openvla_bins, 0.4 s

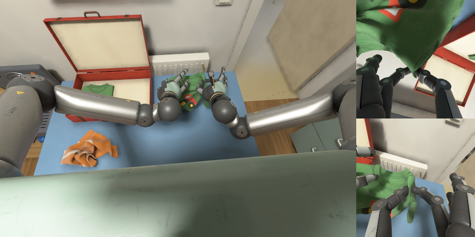R 130 -167 705, -9 -62 78, 92 -35 -16, 1, tips 0 -21 144, 23 78 145, 0 -3 144, -23 77 145. L -40 -153 698, -5 -54 84, -92 35 16, 2, tips 0 6 143, 23 -78 145, 0 -14 147, -23 -89 140. Base. Head -5 64. Camera 794, 0 -44 -90

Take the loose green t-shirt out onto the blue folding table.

130 178 147 118 129 128 0 128 128 128 128 128 128 128 128 128 128 128 128 130 177 147 119 128 128 0 128 128 128 128 128 128 128 128 128 128 128 128 128 128 128 128 128
